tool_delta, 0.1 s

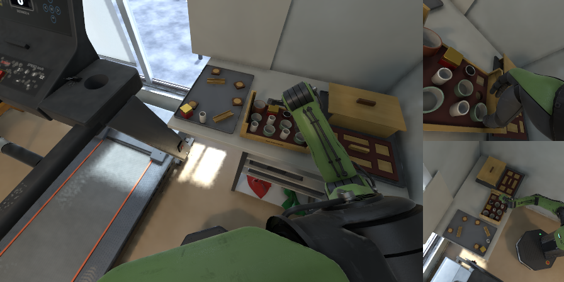R 347 531 424, 26 95 -18, 62 -2 78, 49, tips 15 15 125, 24 78 125, 7 79 125, -10 40 64. Base. Camera 650, 0 84 54, 100 0 0

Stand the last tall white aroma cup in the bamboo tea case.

R544478475494503473490t500505500i500495500m500495500r500499502 B500500500
